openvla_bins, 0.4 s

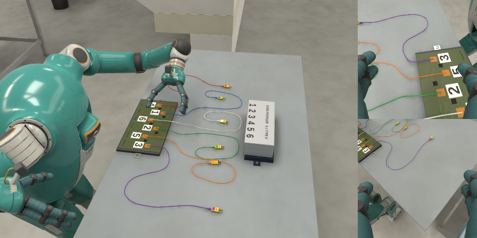R -284 182 839, 67 21 71, 53 54 -65, 126, tips 0 -75 146, 12 74 147, -12 74 147. L -47 -45 1298, -24 95 -20, -92 -15 37, 119, tips 0 69 146, 12 -67 147, -12 -67 147. Base. Camera 923, -5 -78 -63

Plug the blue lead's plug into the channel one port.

128 128 128 128 128 128 255 128 128 128 128 128 128 128 128 128 128 127 128 128 128 128 184 128 123 128 128 138 128 128 138 128 128 128 128
